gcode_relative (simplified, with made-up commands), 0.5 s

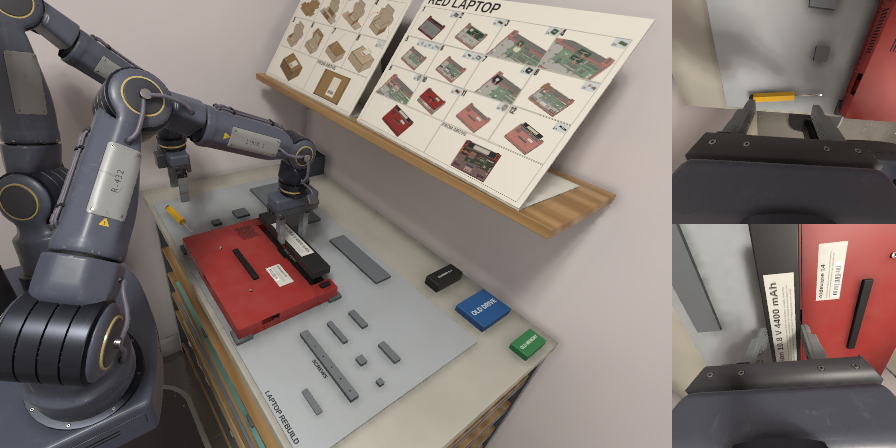R 516 1 87, 0 0 -100, -100 -1 0, 47. L 340 303 103, 0 0 -100, 1 -100 0, 80. Base. Camera 134 -632 620, 53 64 -55, 81 -58 10

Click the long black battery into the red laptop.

T1 G91 G1 X-1.7 Y2.4 Z-10.6 A0.0 B0.0 C0.0 S37.5
